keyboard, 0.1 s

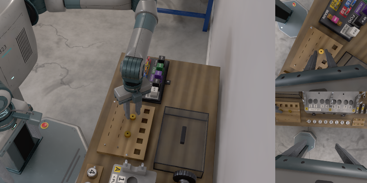R -301 769 414, 0 100 0, -32 0 -95, 128. L -17 1048 753, -1 100 0, 88 1 47, 35. Camera 1085, 0 77 64, 100 0 0

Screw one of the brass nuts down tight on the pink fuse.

L> f3
